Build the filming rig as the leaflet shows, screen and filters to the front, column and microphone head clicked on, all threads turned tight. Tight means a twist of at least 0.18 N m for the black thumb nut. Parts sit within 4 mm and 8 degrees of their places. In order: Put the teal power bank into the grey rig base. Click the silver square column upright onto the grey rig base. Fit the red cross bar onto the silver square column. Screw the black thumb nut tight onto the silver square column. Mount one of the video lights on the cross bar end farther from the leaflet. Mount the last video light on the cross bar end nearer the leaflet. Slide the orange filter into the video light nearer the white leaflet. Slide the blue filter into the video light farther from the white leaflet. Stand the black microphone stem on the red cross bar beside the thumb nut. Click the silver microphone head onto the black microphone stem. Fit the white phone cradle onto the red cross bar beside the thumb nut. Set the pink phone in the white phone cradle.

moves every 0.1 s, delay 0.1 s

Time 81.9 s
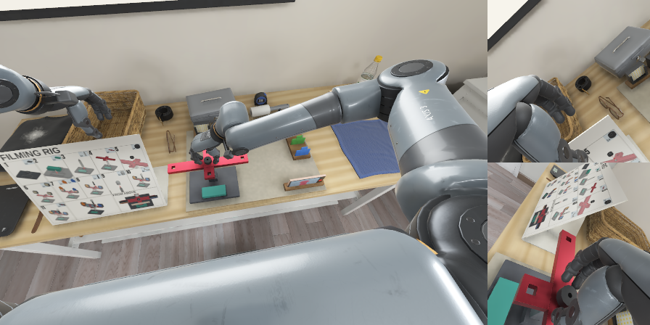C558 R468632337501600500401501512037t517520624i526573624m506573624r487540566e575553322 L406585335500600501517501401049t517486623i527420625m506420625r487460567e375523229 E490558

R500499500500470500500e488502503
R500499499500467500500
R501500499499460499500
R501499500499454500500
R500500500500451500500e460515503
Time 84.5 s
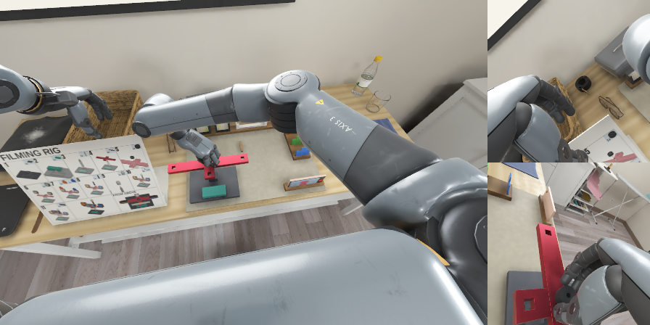C558 R469632338500600502588501453024t517526624i525567624m506566625r487540566e523556319 L406585335500600501517501401049t517486623i527420625m506420625r487460567e375523229 E490558

Ri500496500m500500499
R500500500i500496500m500501499
Rt500501500i500496500m500501500
Rt500505499i500499500m500498500
Rt501509498i500498499m500496499r500500498
Rt501508498r500500497
Ri500497499
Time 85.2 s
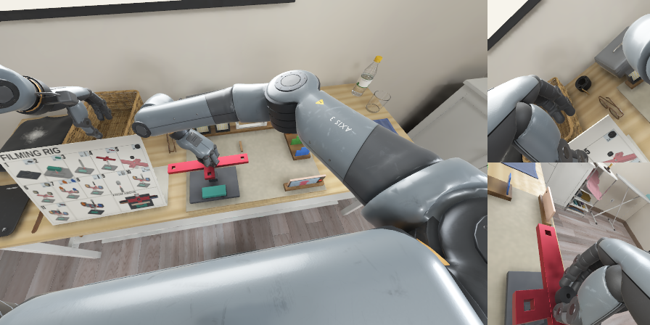C558 R469632338500600501588501453021t517526624i525563625m506564625r487540566e523556319 L406585335500600501517501401049t517486623i527420625m506420625r487460567e375523230 E490558

R500499500500506500500t501508499i500496499m500496499r500500497
R500499499500525500500t501509498i500495498r500500497
R500500499500543501500
R500500499500550501500m500495498r500500497e520504507
R500500499500550500500
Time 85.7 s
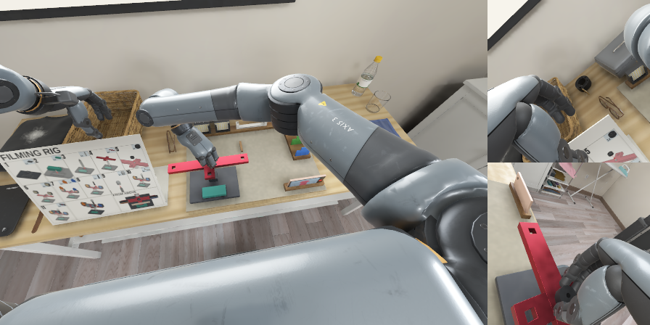C558 R469632338500600502567501425020t517528624i525563624m506564625r487540561e525558320 L406585335500600501517501401049t517486623i527420625m506420625r487460567e375523230 E490558

R500500499500550500500e534502510
R500499499500550501500t500509498i500495499r500501498
R499499499500550501500t500510498m500495498r500501498e547500508
R499499499499549500500
R499500499499550500500t500509498r500501498e548494501
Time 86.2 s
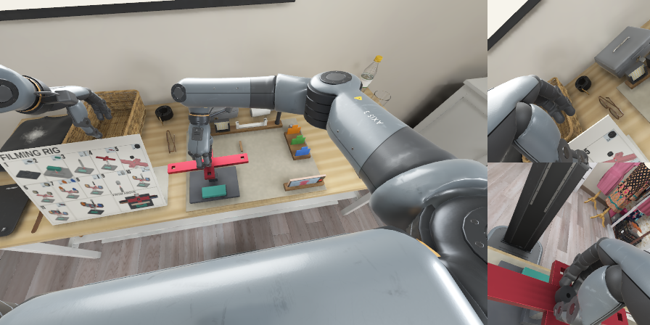C558 R469632338501600502486502401019t517527623i525563624m506564624r487541559e545559324 L406585335500600501517501401049t517486623i527420625m506420625r487460567e375523229 E490558

R499500500500550501500t501510498
R499500500500549501500t501512497i500495499m500494498r500501499e539484498
R499500501500546501500t502513497i500494499m500493498
R499500501500538501500e517470499
R499500501500530501500
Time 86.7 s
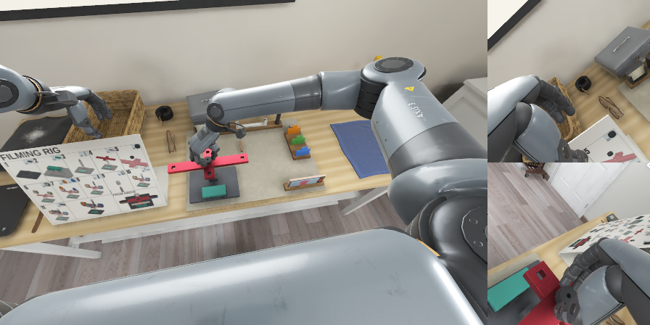C558 R468632338501600501412502453019t516527624i525562624m506564624r486542556e567552324 L406585335500600501517501401049t517486623i527420625m506420625r487460567e375523230 E490558

R499500501500526500500
R499500500500526500500t501512497
R499500500499527500500t501509498i500496498m500495498
R499500500500529501500
R499500501501530501500t502511497i500495498
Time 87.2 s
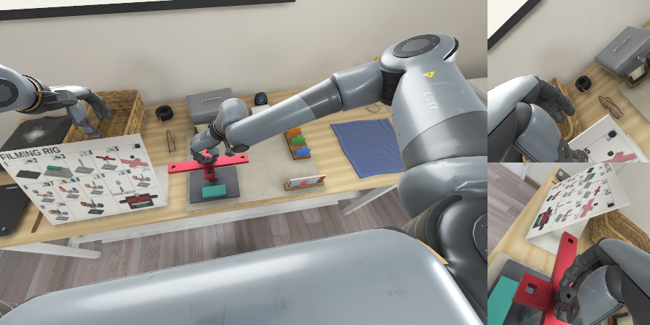C558 R468632337501600500400501507019t516527624i525562625m506563625r486543556e572546323 L406585335500600501517501401049t517486623i527420625m506420625r487460567e375523230 E490558

R500500501500537500500t502513497m500494498e506536493
R499500501500545500500m500493497
R499500501501550500500
R500500501501551500500e475531498
R500500502500551500500
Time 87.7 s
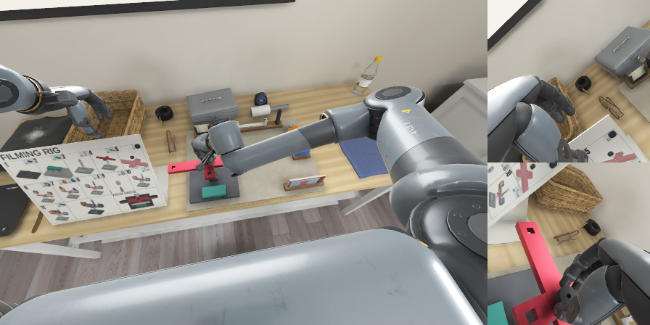C558 R468632338500600500436500577019t516527624i525562624m506564624r486543556e573566320 L406585335500600501517501401049t517486623i527420625m506420625r487460567e375523230 E490558

R500500502500551500500e461525498
R500500501501551499500
R500500501500549499500
R501499500500533499500
R501499500500513499500
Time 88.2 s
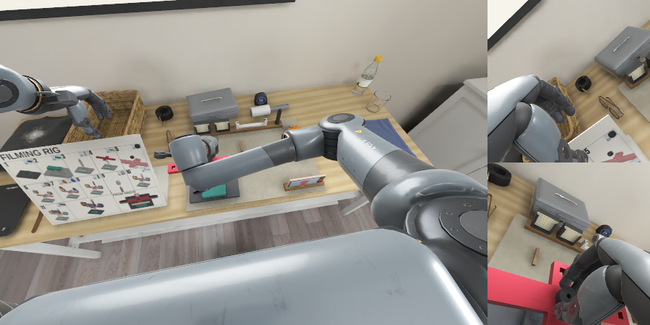C558 R468632338498600500526500597019t516527624i525562624m506563624r486543556e553581317 L406585335500600501517501401049t517486623i527420625m506420625r487460567e375523230 E490558

Rt502512497m500494498
Rt501509497i500497499m500495498
hold
R500500500t501509498
Rt501506499i500498500m500497499
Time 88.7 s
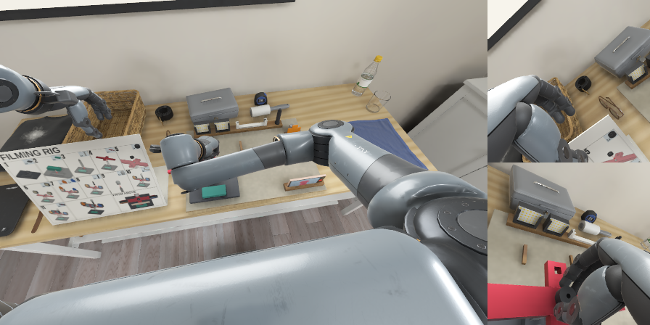C558 R468632338499600501536500593019t517527623i525562624m506564624r486543556e550582316 L406585335500600501517501401049t517486623i527420625m506420625r487460567e375523229 E490558

Rt500501500i500499500m500499500
Rt500499500i500501500m500501500
Rt500499500i500502500m500502500
Rt500498500i500503500m500502500
Rt500498500i500503500m500503500
Rt500494500i501508500m500507500r500499503
Rt500496500m500507500r500499505
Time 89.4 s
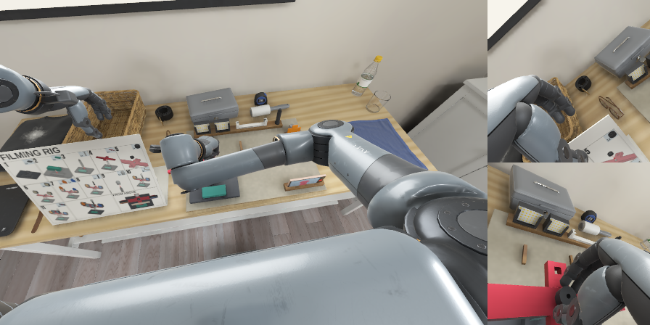C558 R468632338499600501536500593026t516524624i525566624m506567625r486543556e550582316 L406585335500600501517501401049t517486623i527420625m506420625r487460567e375523230 E490558

Rr500500506
Ri500503500r500499506
Rr500499505
Rr500499504
R500499500500492500500e506493504
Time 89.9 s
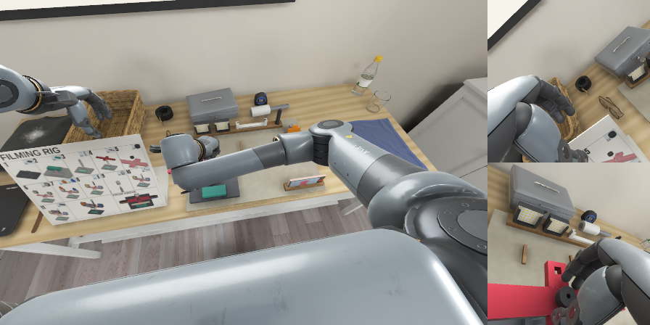C558 R468632338499600501536500593036t516520624i526573624m506573625r487541565e550582316 L406585335500600501517501401049t517486623i527420625m506420625r487460567e375523229 E490558

R500500499500473500500t501500500
R500500499500457500500e536478509
R501500499500451500500
R500499499500449500500e540473504
R500499499500449500500
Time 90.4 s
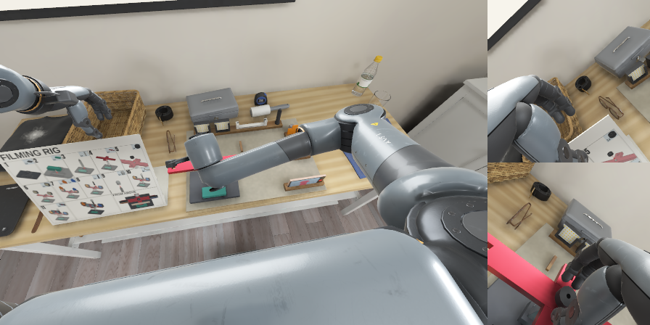C558 R468633338500600500472500596037t517520624i526573624m506573625r487541566e563574319 L406585335500600501517501401049t517486623i527420625m506420625r487460567e375523229 E490558

R500499499499449501500e530471501
R500500498499449501500
R501499499500453501500e507460506
R501499500500461501500
R500499500499467500500
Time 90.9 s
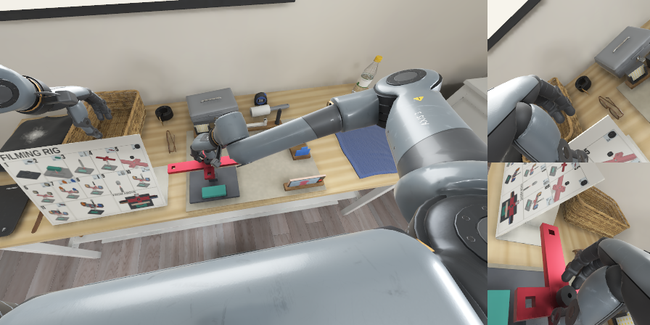C558 R468632337501600501407500536037t517520624i526573624m506573625r487541566e575556321 L406585335500600501517501401049t517486623i527420625m506420625r487460567e375523229 E490558

R500499501499471500500e479459507 Le500500499
R500499502500473500500e479469505
R501499501500475500500
R501499499500475500500
R500500498500474500500
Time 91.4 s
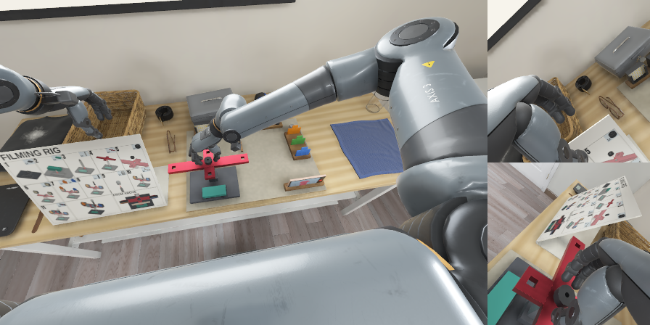C558 R468632338500600501401501484037t517520624i526573624m506573625r487541566e567540324 L406585335500600501517501401049t517486623i527420625m506420625r487460567e376523230 E490558

R501500499499466499500
R501500500499457499500
R500500500500452500500e468523502
R500500500500450500500
R500500500500449499500e454510498
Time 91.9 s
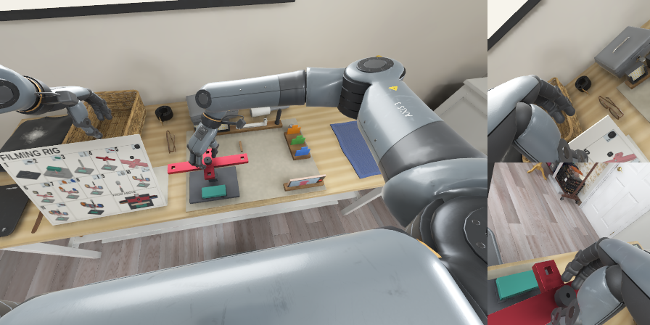C558 R468632338500600501439501421037t517520624i526573624m506573625r487541566e558553325 L406585335500600501517501401049t517486623i527420625m506420625r487460567e375523229 E490558

R501501500500450499500
R501500501501450499500e452502493
R501500501501449499500
R501500501501449499500e459498490
R500500501501450499500
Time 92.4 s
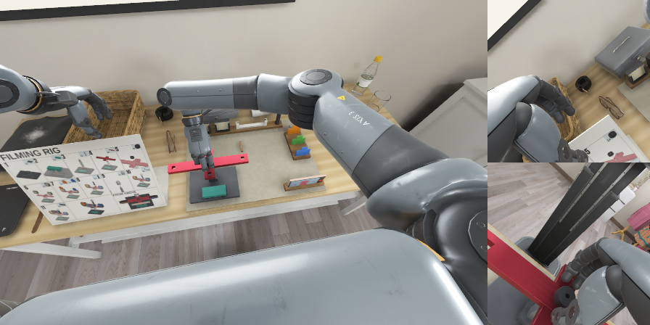C558 R469632337499600500530500405037t517520624i526573624m506573625r487541566e533557323 L406585335500600501517501401049t517486623i527420625m506420625r487460567e375523229 E490558

R500500502502450499500
R501500502502451499500e485492494
R501499502502467499500
R501500501501487499500
hold
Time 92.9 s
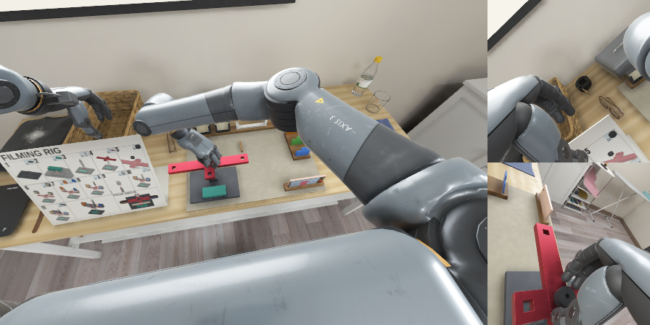C558 R469632338500600501588501452037t517520624i526573624m506573625r487541566e522555319 L406586335500600501517501401049t517486623i527420625m506420625r487460567e375523230 E490558

hold
Rt500502500i500499500m500498500
Rt500505500i500496500m500495500
Rm500495500
Rt500505500i500496500m500495500
